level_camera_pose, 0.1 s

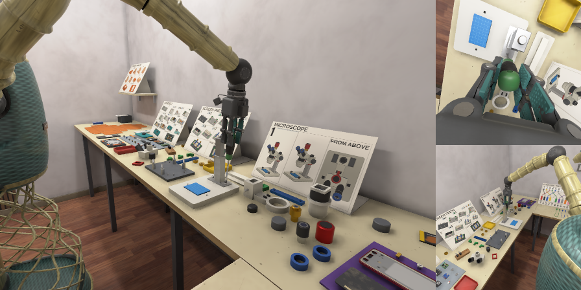R 52 184 808, -7 99 10, 72 -2 69, 31. Base. Camera 393, 0 25 97, 100 -2 0
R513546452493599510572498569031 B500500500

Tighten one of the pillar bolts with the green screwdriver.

R513547452492599509591503541018
